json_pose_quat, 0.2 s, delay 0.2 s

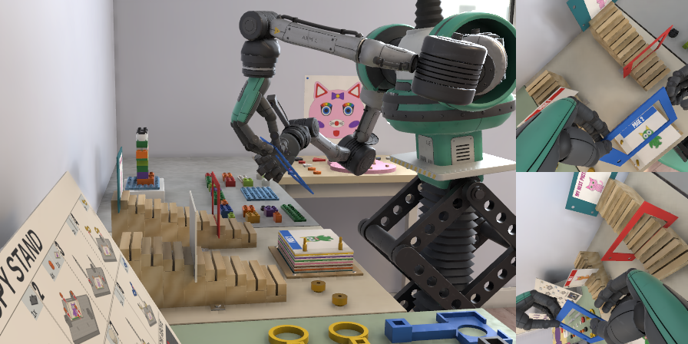R 416 84 204, 9 99 10, 77 0 -64, 15, tips 15 32 125, 21 61 125, 4 62 125, -13 62 121, -27 64 109. L 448 226 243, -59 -3 -81, -80 14 58, 0, tips 15 -41 124, 21 -54 125, 4 -53 125, -13 -51 122, -28 -51 109. Base. Camera 664 1334 391, -17 -97 -17, -99 17 1
{"right": {"position": [0.416, 0.084, 0.204], "rotation": [0.659, -0.619, -0.254, -0.343], "gripper": 0.015, "thumb": [0.015, 0.032, 0.125], "index": [0.021, 0.061, 0.125], "middle": [0.004, 0.062, 0.125], "ring": [-0.013, 0.062, 0.121], "little": [-0.027, 0.064, 0.109]}, "left": {"position": [0.448, 0.226, 0.243], "rotation": [0.243, 0.629, -0.713, -0.191], "gripper": 0.000, "thumb": [0.015, -0.041, 0.124], "index": [0.021, -0.054, 0.125], "middle": [0.004, -0.053, 0.125], "ring": [-0.013, -0.051, 0.122], "little": [-0.028, -0.051, 0.109]}, "base": [0.000, 0.000, 0.000]}

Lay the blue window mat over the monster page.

{"right": {"position": [0.418, 0.106, 0.207], "rotation": [0.657, -0.622, -0.256, -0.340], "gripper": 0.004, "thumb": [0.015, 0.038, 0.125], "index": [0.021, 0.057, 0.125], "middle": [0.004, 0.057, 0.125], "ring": [-0.013, 0.058, 0.121], "little": [-0.027, 0.059, 0.109]}, "left": {"position": [0.448, 0.227, 0.242], "rotation": [0.244, 0.629, -0.714, -0.190], "thumb": [0.016, -0.054, 0.119], "index": [0.020, -0.045, 0.122], "middle": [0.004, -0.051, 0.124], "ring": [-0.012, -0.049, 0.121]}}
